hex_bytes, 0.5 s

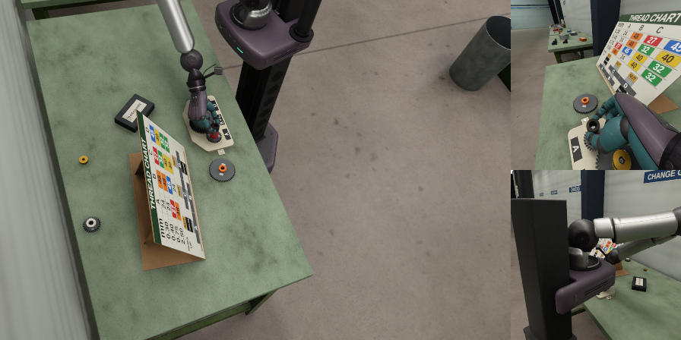R 79 1248 826, 59 78 -19, -30 0 -95, 12, tips 15 27 124, 15 64 125, 7 45 62, -10 42 56, -22 42 51. Base. Camera 1335, 16 87 46, 98 -18 0

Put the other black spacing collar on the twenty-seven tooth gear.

7528068DB800800800FFF800800800800800800800800800800800800800800800800800800
